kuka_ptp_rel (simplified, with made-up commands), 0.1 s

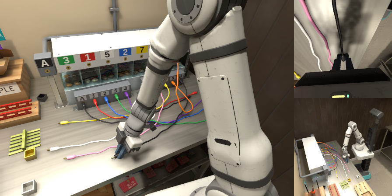R joints -23 27 139 70 27 -148, 352 225 16, -11 42 -90, -97 -25 0, 14. Torso joints 508. Base. Camera -1 259 615, 71 -25 -65, -28 -96 7

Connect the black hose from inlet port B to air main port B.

GRIP(0.1)
